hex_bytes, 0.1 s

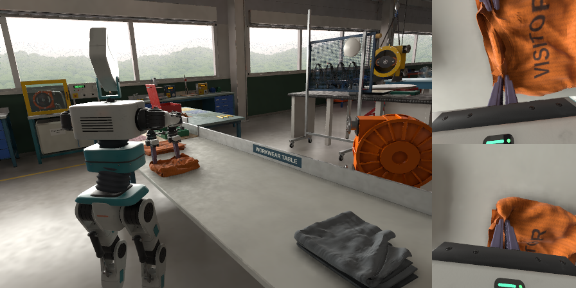R -309 582 1913, 10 99 6, 54 0 -84, 5. L -460 582 1818, 0 100 0, 54 0 -84, 6. Base. Camera 1417, -1 25 97, 100 5 0

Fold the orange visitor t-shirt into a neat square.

80D81677F800800800FFF803811786800800800F23800800800
